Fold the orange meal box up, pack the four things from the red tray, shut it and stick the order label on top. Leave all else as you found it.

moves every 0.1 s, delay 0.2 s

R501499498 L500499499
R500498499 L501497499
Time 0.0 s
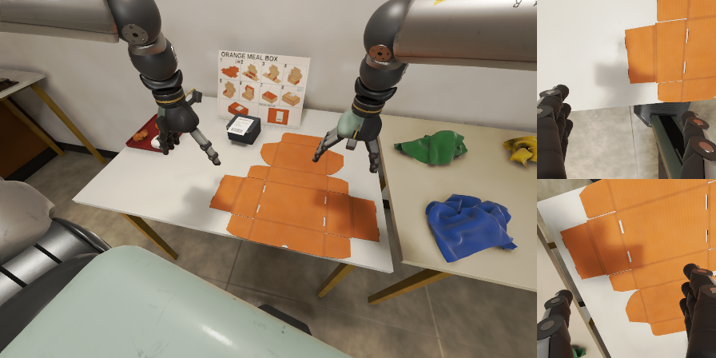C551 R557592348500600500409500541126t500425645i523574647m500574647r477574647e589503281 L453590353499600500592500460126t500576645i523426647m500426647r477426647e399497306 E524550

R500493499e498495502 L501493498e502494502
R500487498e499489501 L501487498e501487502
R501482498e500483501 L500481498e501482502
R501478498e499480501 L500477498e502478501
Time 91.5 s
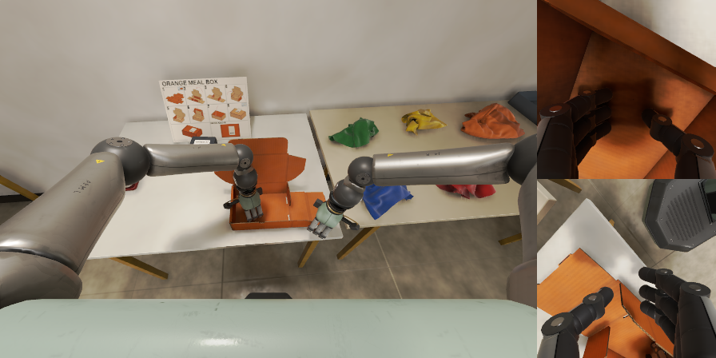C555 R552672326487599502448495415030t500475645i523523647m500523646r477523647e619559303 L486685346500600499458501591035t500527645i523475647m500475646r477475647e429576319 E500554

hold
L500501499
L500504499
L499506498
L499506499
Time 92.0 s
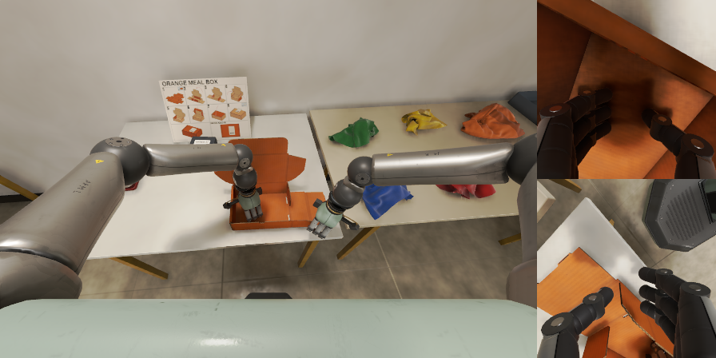C555 R552672326487599502448495415030t500475645i523523647m500523646r477523647e619559303 L486685346500600499458501591035t500527645i523475647m500475646r477475647e429576319 E500554

L499509498
R499500500 L499511498
L499513498
L499514498
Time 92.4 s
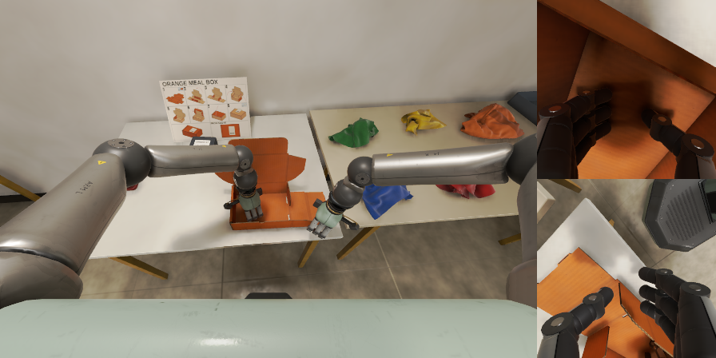C555 R552672326487599502448495415030t500475645i523523647m500523646r477523647e619559304 L486686347500600499459500591035t500527645i523475646m500475646r477475646e430577319 E500554

Lt500501501m500500501
L499514498i500500501
Lt500499500
Lt500496500i500502500m500502500r500502500
hold
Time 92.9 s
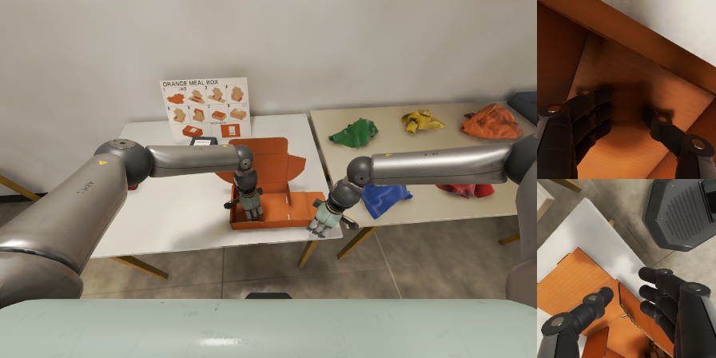C555 R552672327487599502448495415030t500475645i523523647m500523646r477523647e619559305 L487686347500600499459501591035t500527644i523474646m500474646r477475646e430577320 E500554

R499506500 L499515498
R498517499500501500500
R498523502501502500500
R497521509502501501500
R496513517502501501500
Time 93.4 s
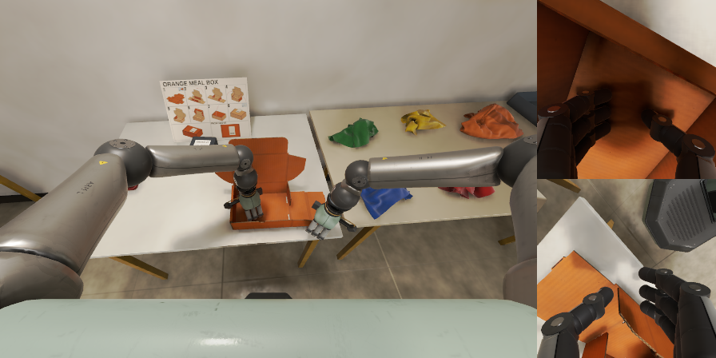C555 R552678327487599503447495416030t500475645i523523647m500523646r477523647e617563306 L486686348500600499459500591035t500527644i523474646m500474646r477474646e430577320 E500554

R496506523502502501500
R494501526502505501500
R492500523502508502500e493500505
R487500522500513503500
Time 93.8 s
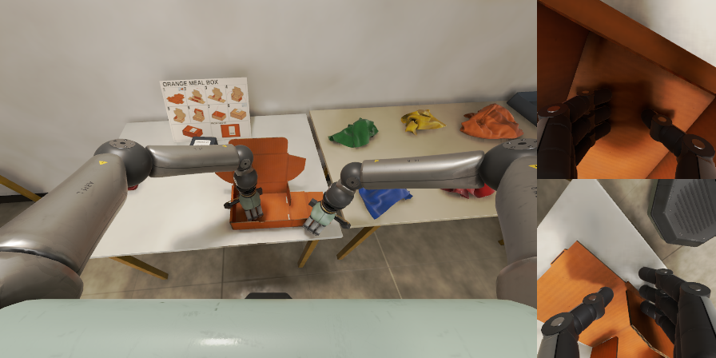C555 R550682334485599506445497417030t500475645i523523647m500523646r477523647e615566307 L486686348500600499459501591035t500526644i523474646m500474646r477474646e430577320 E500554

R481500522498519505500r500499500
R475501518494526505500r500498500
R471501513491531505500
R468501507488533505500
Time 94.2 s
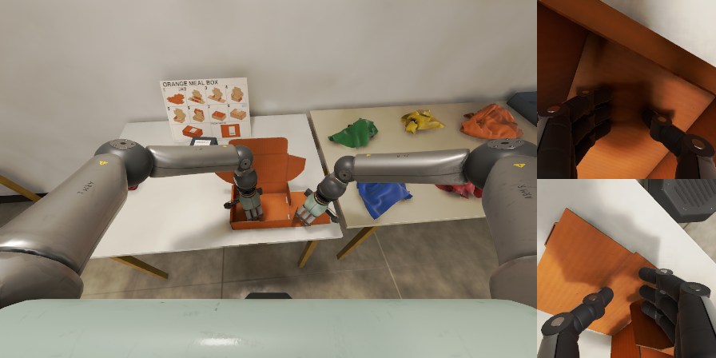C555 R544683344482598508427492432030t500475645i523523647m500523646r477524647e611568309 L486686348500600499459500591035t500526644i523474646m500474646r477474646e430577320 E500554

R469501503486533504500
R469500498484529502500e474511509
R470499494483524500500e470508511
R475498492485516499500r500501500
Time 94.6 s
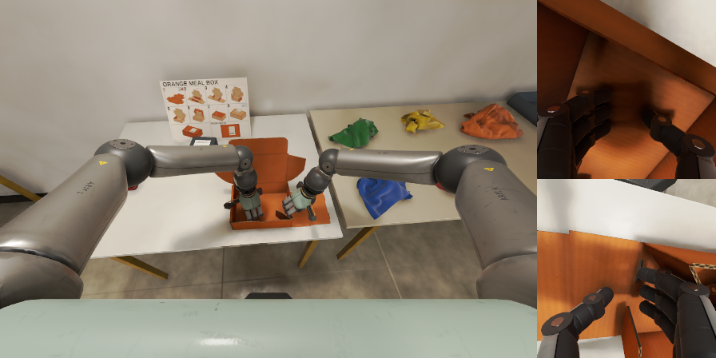C555 R531683346477597500406477476030t500475645i523522647m500523646r477522647e602574312 L486686347500600499459501591035t500526644i523474646m500474646r477474646e430577320 E500554

R483499490487507498500
R491500492491502499500i500502500
hold
R507499501501500500500
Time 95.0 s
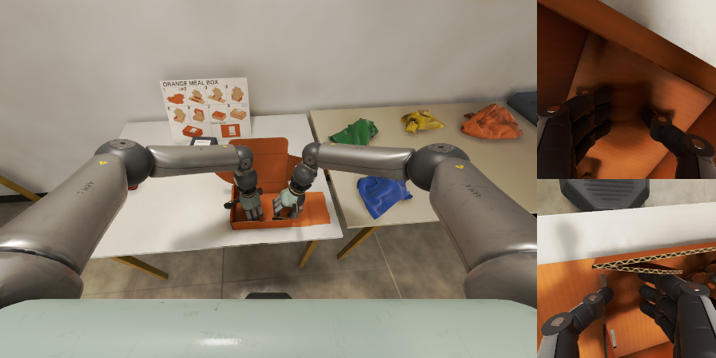C555 R522682342477596484403476500030t500475645i523522647m500523646r477523647e591577316 L487686347500600499459501591035t500526644i523474646m500474646r477474646e430577320 E500554

R519497504505499500500
R535493506508500503500
R550488505510500506500
R560485507509500510500
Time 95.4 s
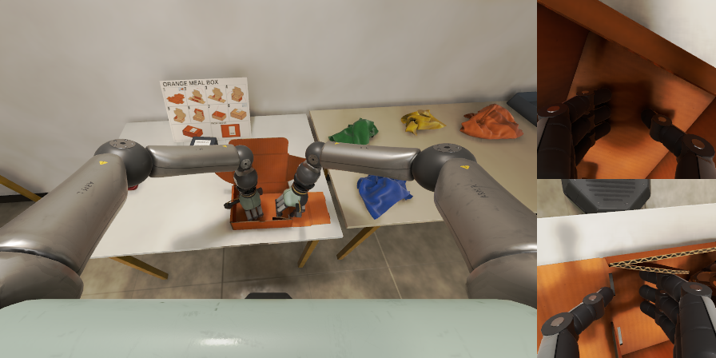C555 R526681343476596487403476499030t500475645i523524647m500523646r477523647e593577315 L487686347500600499459501591035t500526644i523474646m500474646r477474646e431577320 E500554

R560485512506501515500e558486463
R559488517503501518500i500499500e544488467
R556490522501500519500
R545499520499500516500
